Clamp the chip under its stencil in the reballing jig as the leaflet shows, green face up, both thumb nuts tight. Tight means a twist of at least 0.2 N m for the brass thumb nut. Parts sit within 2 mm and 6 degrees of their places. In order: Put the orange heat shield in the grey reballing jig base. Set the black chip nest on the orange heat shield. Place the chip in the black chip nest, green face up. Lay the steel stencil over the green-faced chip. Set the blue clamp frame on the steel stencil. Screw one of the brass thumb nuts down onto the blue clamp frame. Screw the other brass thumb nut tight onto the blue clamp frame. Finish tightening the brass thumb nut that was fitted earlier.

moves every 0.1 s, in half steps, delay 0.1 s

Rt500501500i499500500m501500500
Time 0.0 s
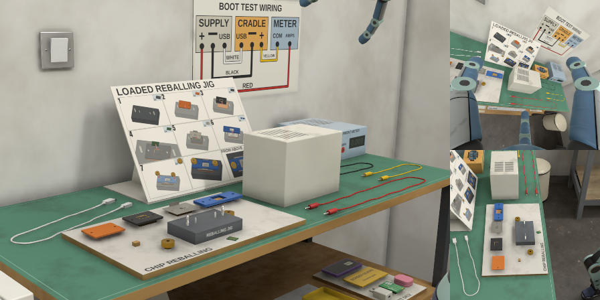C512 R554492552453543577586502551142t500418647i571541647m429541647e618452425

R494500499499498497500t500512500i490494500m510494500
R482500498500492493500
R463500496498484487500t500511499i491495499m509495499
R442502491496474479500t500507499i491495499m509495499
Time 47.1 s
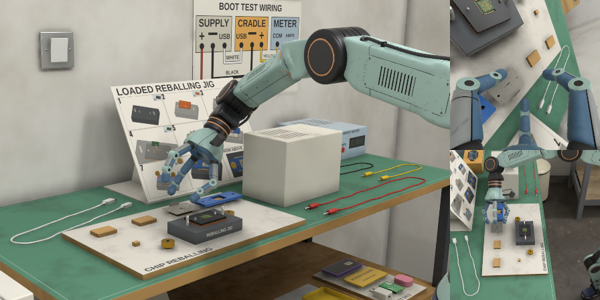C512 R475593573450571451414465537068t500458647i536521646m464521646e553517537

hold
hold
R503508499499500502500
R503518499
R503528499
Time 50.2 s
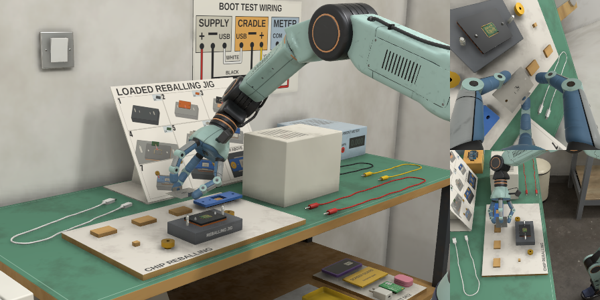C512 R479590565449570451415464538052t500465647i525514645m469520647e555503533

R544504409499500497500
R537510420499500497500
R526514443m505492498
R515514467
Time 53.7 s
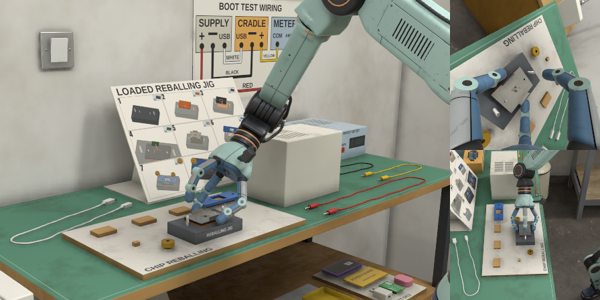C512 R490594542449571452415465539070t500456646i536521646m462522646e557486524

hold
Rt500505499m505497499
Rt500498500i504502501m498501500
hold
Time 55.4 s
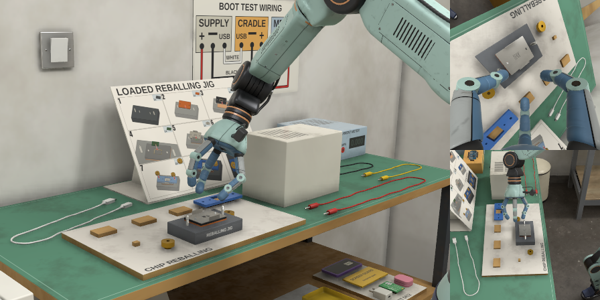C512 R490588560463586464409474533061t500460646i533519646m467519646e557486524

R499522593527498472500t500500501i502501501m499500501
R498536581524500477500
R498540560519500484500
R500532535513500489500m499501500
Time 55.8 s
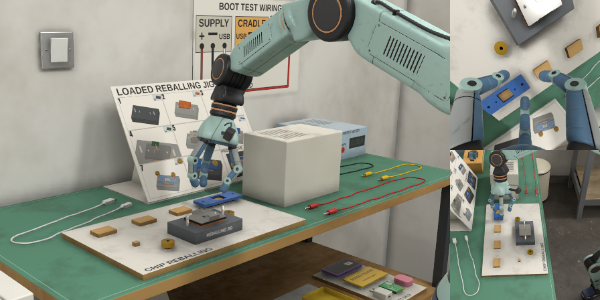C512 R491593581481596481405487528058t500462647i532518647m468518647e552499529

R500518516
R500508504
hold
hold
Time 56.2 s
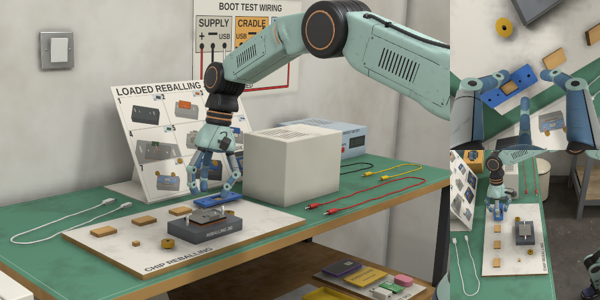C512 R491598586486598487404490528060t500462647i533519647m467519647e551505531

hold
hold
R500506500
R499512497500498500500
R499518497
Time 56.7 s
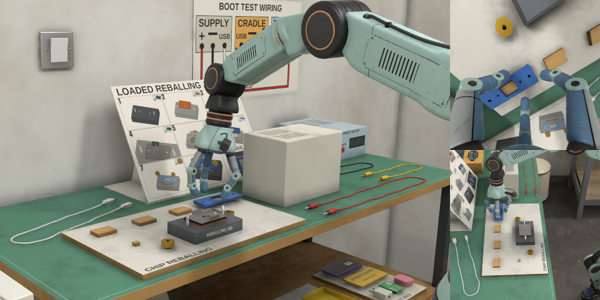C512 R491599586486598487404490527060t500462647i533519647m467519647e551505531

R499522497
R500520500
R500512500
R500506500
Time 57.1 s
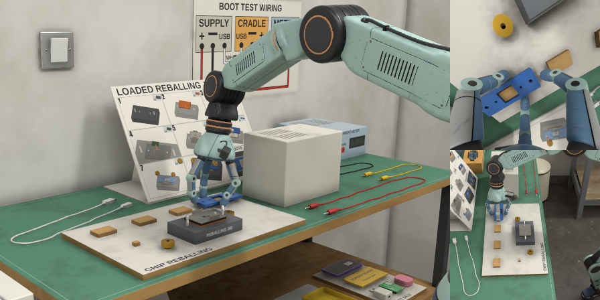C512 R491603586486598487404490527060t500462647i533519647m467519647e550507531

hold
R500500500
Rt500506500i495497500m504497500
hold
Rt500506500m504497500
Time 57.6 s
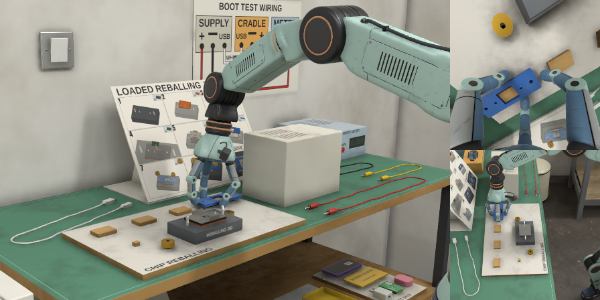C512 R491603585486598487404490527056t500464647i531518647m469518647e550507531

Rt500506500i495497500m504498500
Rt500501500i495497500m501500500
Rt500501499i495497500
Rt500504499i498499499m502498499
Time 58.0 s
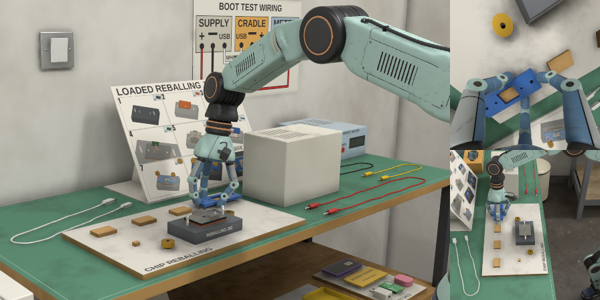C512 R491603585486598487404490527048t500468648i526515647m470518647e550507531

Rt500508498i495498498m507495498
Rt500511497i491496496m511493496
Ri491495497m512492496
hold
Ri496497498m510490496
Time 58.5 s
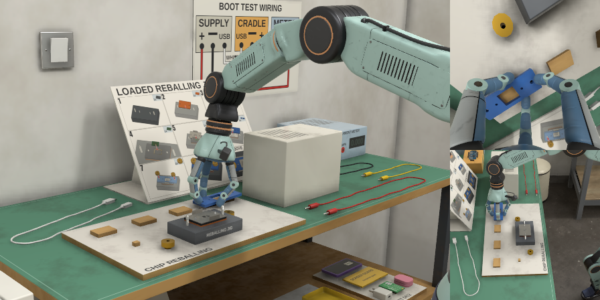C512 R491603585486598487404490527043t500471647i522513645m472518646e550507531

Ri496497498m509490496
hold
hold
R500492500
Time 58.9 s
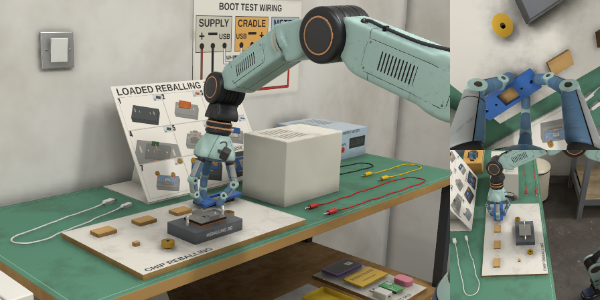C512 R491603585486598487404490527043t500471647i522513645m472518646e550507531

R500482500m508490497
R499464497
R500452493
R497452475
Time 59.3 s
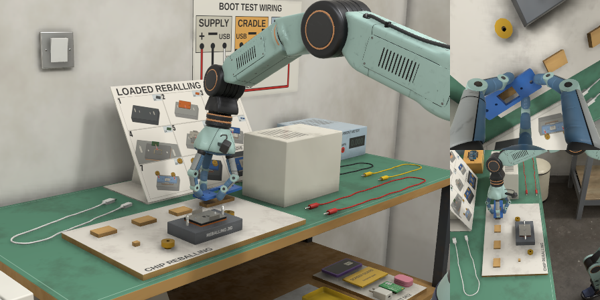C512 R491597585486598487404490527043t500471647i522513645m472518646e550505530

R497460451498500499500i496498499m508489496
R493474428497500501500
R490488412
R491496408497500501500
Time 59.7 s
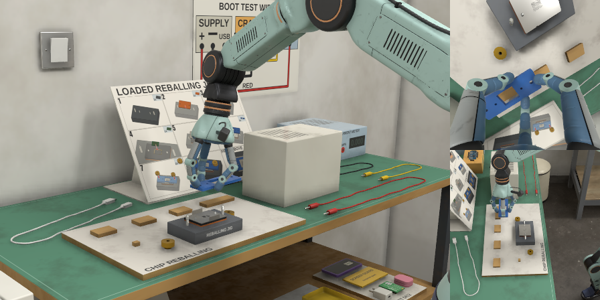C512 R489590573485598486404489527043t500470647i521513645m471517646e551493524

R490498405496500502500i498498499
R491500403496500502500
R491500408
R490502412497500501500
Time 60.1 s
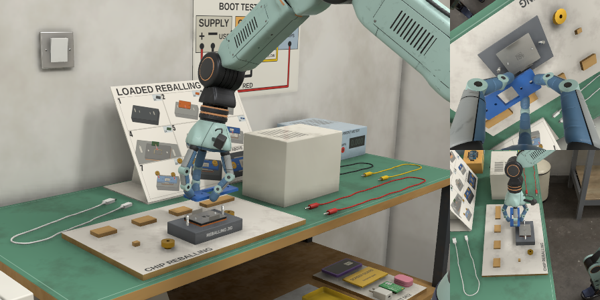C512 R487590552484597485405488527043t500470647i521513645m471517646e551482514

R493504423495498501500
R496506449
R496506472i499499500
R497504489
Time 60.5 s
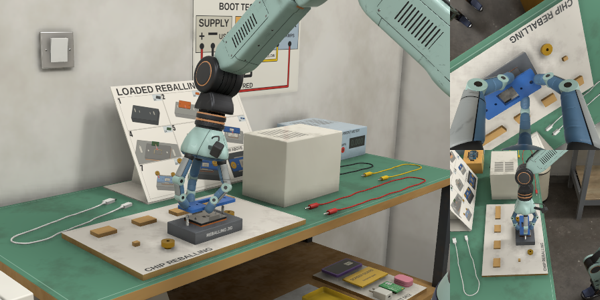C512 R486591538483597483404488527043t500470647i521513645m471517646e551476506

hold
hold
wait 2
R500502500
R500504500502500501500
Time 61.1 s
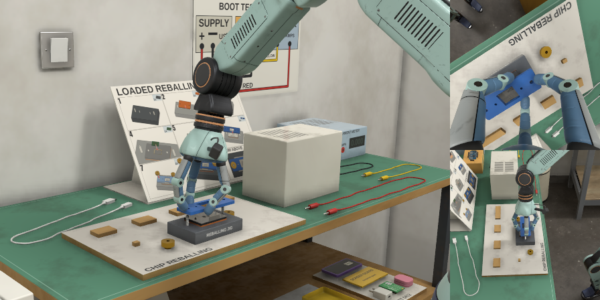C512 R485591537483597482404488527043t500470647i521513646m471517646e550477506

R500506500502498501500
R500508500501498503500
R500510500
R500510500
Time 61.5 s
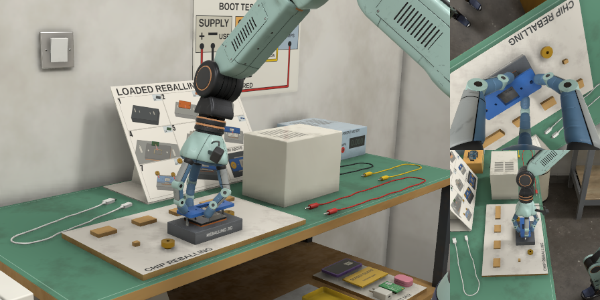C512 R485593537482597483404487526043t500470647i521513646m471517646e550477506

R500508500
R500506500
Ri494496497m509491496
hold
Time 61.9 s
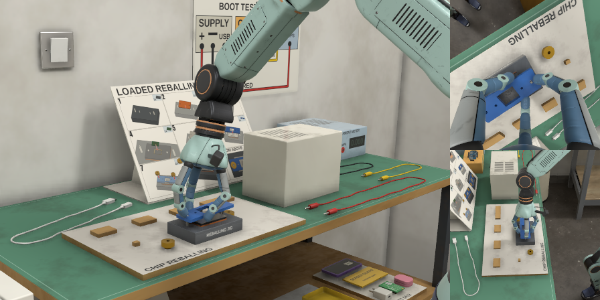C512 R485595537482597483404487526042t500471647i520512645m471517646e549478507

hold
Ri502501501m508489497
hold
hold
Rt500504499i500501500m504494499
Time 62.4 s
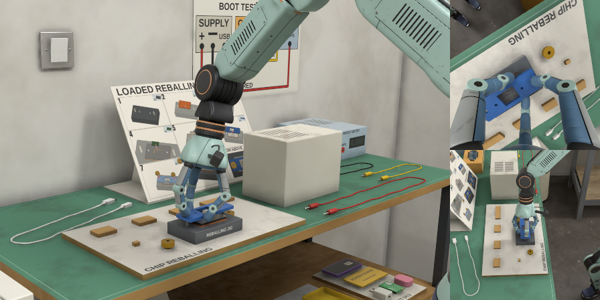C512 R485595537482597483404487526040t500471647i517510644m471518646e549478507

Rt500499500i498499499m501500500
Rt500498500i500500499m498501500
Rt500496500i502501500m497502500
Rt500493499i510506501m494503499
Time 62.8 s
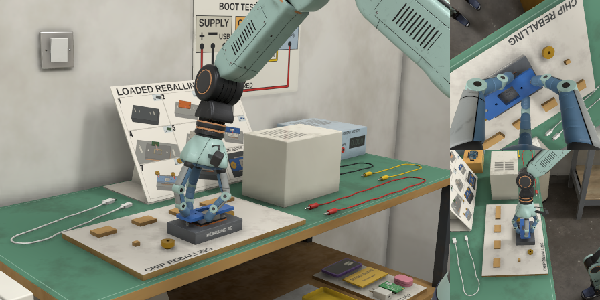C512 R485595537482597483404487526042t500469647i517510644m471519647e549478507

Rt500494500i512507502m494502500
Ri511506502
Rt500499500
Ri504502501
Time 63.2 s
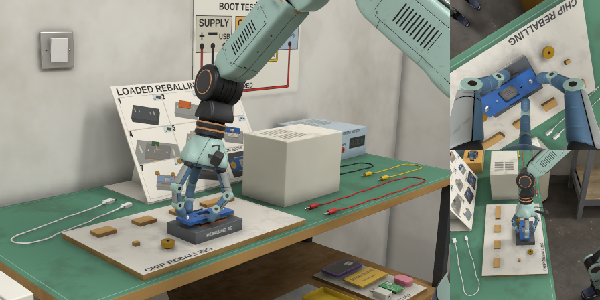C512 R485595537482597483404487526058t500463647i528516645m465521647e549478507

Rm502498500
Rm504497500
hold
hold
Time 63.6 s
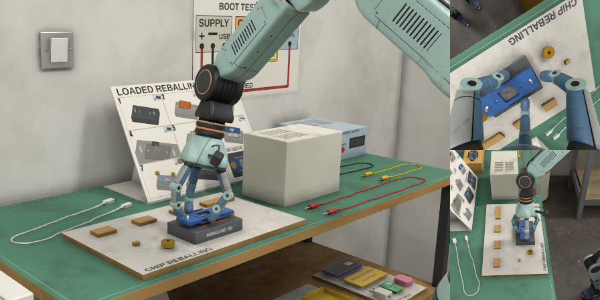C512 R485595537482597483404487526059t500462646i531518646m467520647e549478507

R500494500
R502484501500498500500
R505474508503492499500
R511472516507482500500t500506500i496497500m505497500
R520480536512462500500t500512500i491494500m511494500
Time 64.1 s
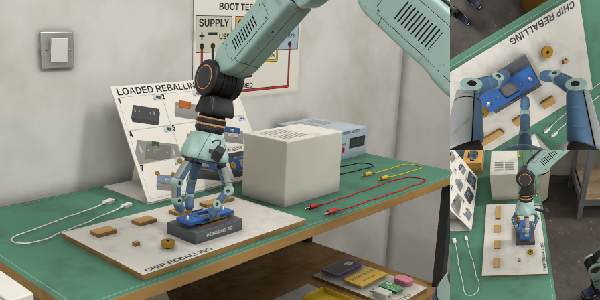C512 R486591538482597483404487523058t500462646i531518646m468519647e551476506

R532490555517442499500t500512500i490494500m511494500
R539498566521428496500t500502500i499500500m502499499
R544500574522420495500t500504499i494497499m506496498
R543506571519420493500t500503500i497498500m503498500
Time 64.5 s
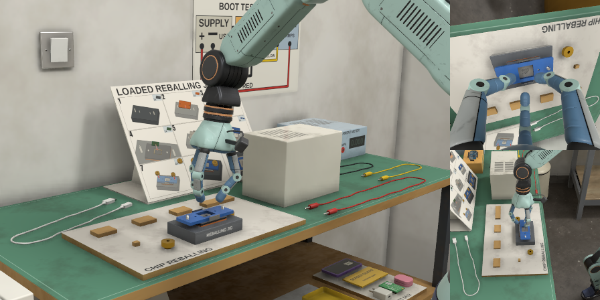C512 R493589549489599489403487481037t500474647i523513646m477513647e553476509

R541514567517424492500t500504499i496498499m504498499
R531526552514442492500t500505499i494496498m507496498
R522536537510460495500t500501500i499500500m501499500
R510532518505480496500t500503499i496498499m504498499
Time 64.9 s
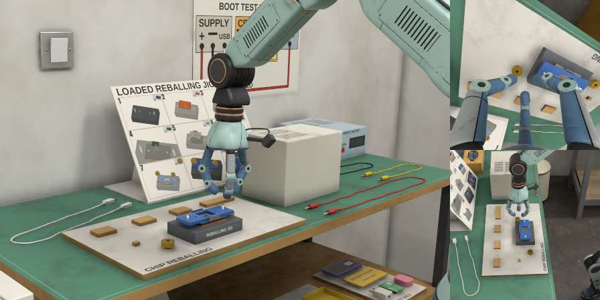C512 R501592563497600498426497433029t500477646i520511645m481511645e554479514

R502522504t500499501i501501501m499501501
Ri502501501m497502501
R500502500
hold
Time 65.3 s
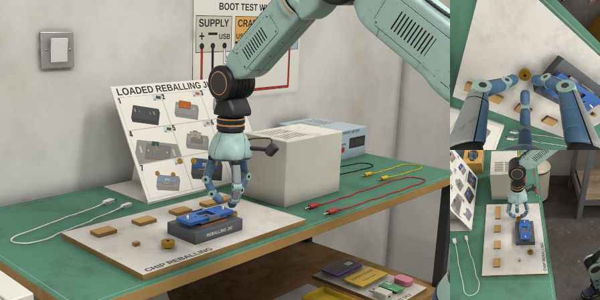C512 R503597566499600500432499426027t500478646i519511645m483510645e552482515

R500500500
hold
hold
R508500498500488500500t500497500i503501500m497501500
R522500495500472500500
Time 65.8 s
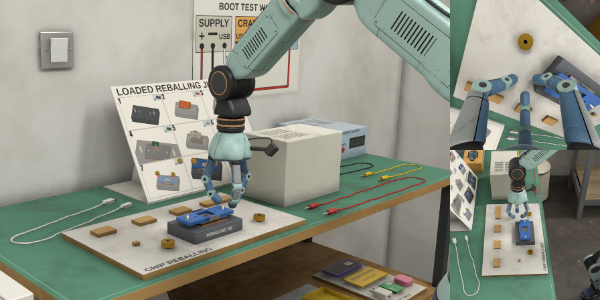C512 R503597566499600500433500426030t500477646i520512646m480512646e552482515

R538500491500448500500
R552500487500428500500
R556500485500424500500
R553500486500428500500
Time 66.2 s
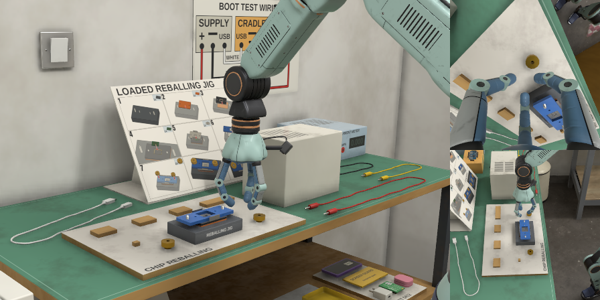C512 R512597564499600500470500405036t500474646i523513646m477513646e556478514

R537500492500448500500
R521500496500470500500
R508502498501486498500
hold
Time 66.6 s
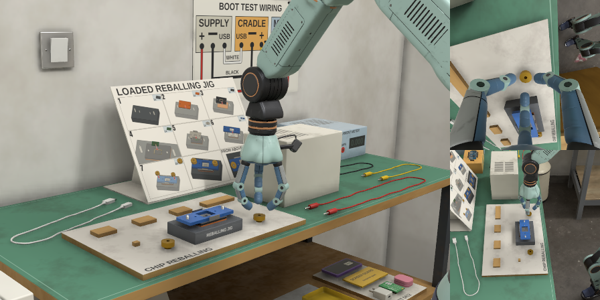C512 R519597562499600500503500400036t500474646i523513646m477513646e560474513

R501500498
hold
R500500500
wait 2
R500508500
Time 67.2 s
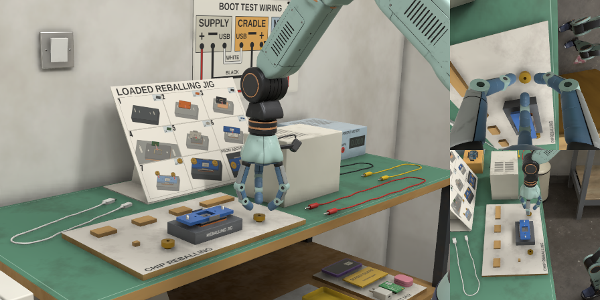C512 R519597562499600501504501400036t500474646i523513646m477513646e560473513

R500516500499500502500
R499526502
R499528502
R499522502
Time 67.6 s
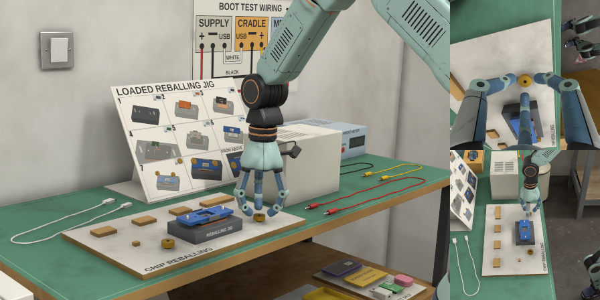C512 R519601562499600500504500400036t500474646i523513646m477513646e559475514

R500516500
R500508500500500500500
hold
Rt500505500i496498500m504498500
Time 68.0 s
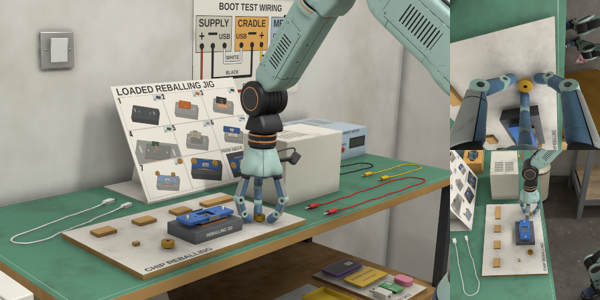C512 R519604562499600500504500400036t500474646i523513646m477513646e558477516

hold
Rt500505500
Rt500505500i496498500m504498500
Rt500505500
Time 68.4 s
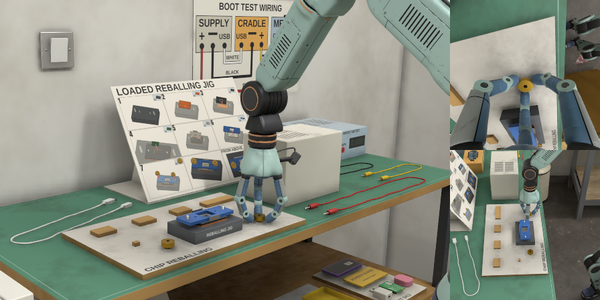C512 R519604562499600500504500400027t500479646i519511646m481511646e558477516

Rt500505500i496498500m504498500
Rt500499500i500501500m501499500
Rt500503498i496498498m504498498
Rt500507497i492495496m508496496
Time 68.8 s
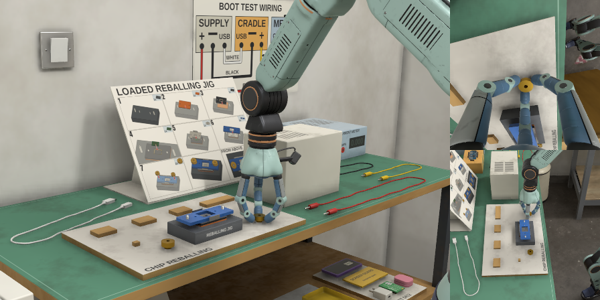C512 R519604562499600500504500400024t500481647i518511647m483510647e558477516

R500500500t500506497i493496497m506497497
Rt500504498i495497498m505498498
hold
Ri495496498m505497498
